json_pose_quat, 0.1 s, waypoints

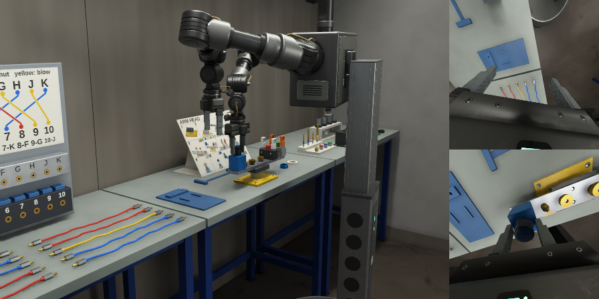R 399 57 169, 0 0 -100, -34 -94 0, 46. L 390 300 302, 0 0 -100, -76 65 0, 110. Base. Camera -407 1847 613, 43 -88 -22, -90 -43 -1
{"right": {"position": [0.399, 0.057, 0.169], "rotation": [0.001, 0.985, -0.174, 0.001], "gripper": 0.046}, "left": {"position": [0.390, 0.300, 0.302], "rotation": [0.001, 0.420, -0.908, 0.000], "gripper": 0.110}, "base": [0.000, 0.000, 0.000]}

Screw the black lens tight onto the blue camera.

{"right": {"position": [0.399, 0.058, 0.169], "rotation": [0.000, 0.961, 0.275, 0.000], "gripper": 0.047}, "left": {"position": [0.389, 0.301, 0.302], "rotation": [0.001, 0.418, -0.908, -0.001]}}
